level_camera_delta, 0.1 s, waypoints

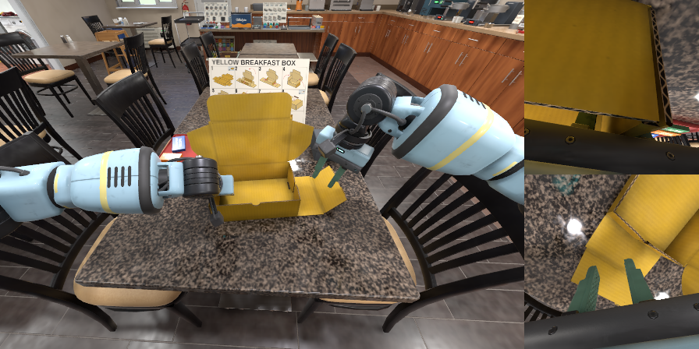R 160 343 345, -17 98 6, -79 -17 59, 34. L -136 434 380, -7 82 57, -100 -3 -8, 28. Base. Head 0 44. Camera 1222, 0 69 72, 100 0 0

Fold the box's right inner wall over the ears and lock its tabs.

R518506508502478503500 L497508502501500500500 B500500500
